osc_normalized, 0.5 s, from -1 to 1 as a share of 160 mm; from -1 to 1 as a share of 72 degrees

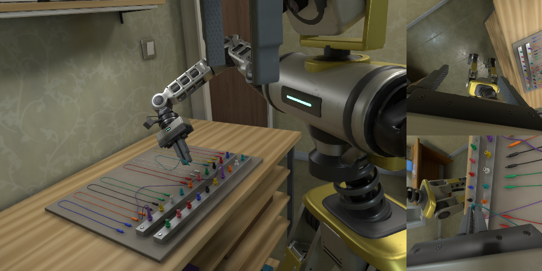R 246 -389 910, -14 71 -69, 71 -42 -57, 6. L 295 173 1268, 0 0 -100, 0 -100 0, 110. Base. Camera 411 460 1312, -24 -90 -36, -95 29 -10

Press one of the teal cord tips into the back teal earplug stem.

[0.207, 0.278, -0.112, 0.064, -0.461, 0.300, 1.00, 0.000, 0.000, 0.000, 0.000, 0.000, 0.000, -1.00, 0.000, 0.000, 0.000]
